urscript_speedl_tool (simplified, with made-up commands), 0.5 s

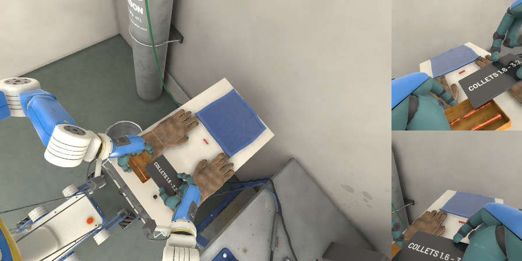R 64 595 41, -39 79 48, 77 0 64, 32, tips 15 14 125, 15 77 126, 6 45 63. L -34 631 108, 25 93 -28, -77 1 -64, 41, tips 16 -9 124, 15 -84 126, 6 -45 63. Base. Camera 728, 21 92 32, 98 -22 0

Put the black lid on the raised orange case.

right: speedl(in_tool([-0.002, -0.044, 0.004, 0.00, 0.03, 0.00]), a=5)
right: rq_move(210)
right: set_thumb([0.000, 0.000, 0.000])
right: set_index([0.000, 0.000, 0.000])
right: set_middle([0.000, 0.000, 0.000])
left: speedl(in_tool([0.000, 0.000, 0.000, 0.00, 0.00, 0.00]), a=5)
left: rq_move(187)
left: set_thumb([0.000, 0.000, 0.000])
left: set_index([0.000, 0.000, 0.000])
left: set_middle([0.000, 0.000, 0.000])
set_base([0.000, 0.000, 0.000])
